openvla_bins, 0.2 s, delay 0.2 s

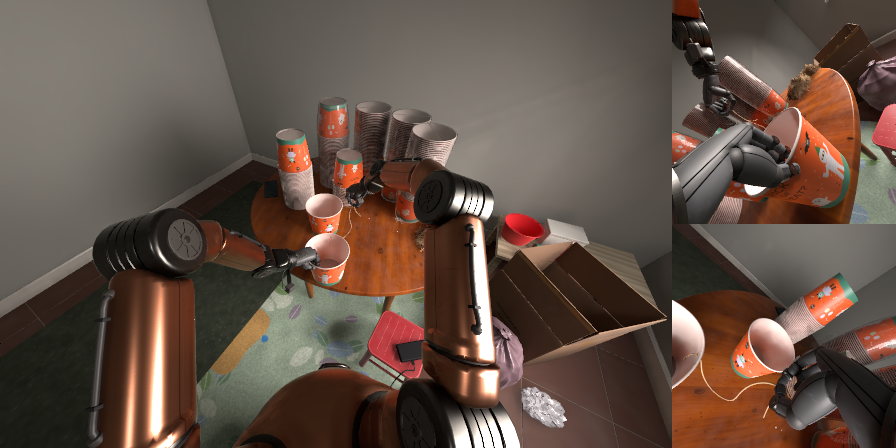R 65 -68 845, 0 70 71, -63 -55 55, 0, tips 15 34 90, 16 43 91, 5 37 54, -9 36 48. L -74 145 770, 20 55 81, -75 62 -23, 0, tips 13 -34 104, 18 -45 105, 3 -41 105, -11 -39 102. Camera 1514, 0 -70 -71

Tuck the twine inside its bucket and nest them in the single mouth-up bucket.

106 120 103 126 117 117 0 128 128 128 128 128 128 128 128 128 128 128 128 128 128 128 128 128 128 0 128 128 128 128 128 128 128 128 128 128 128 128
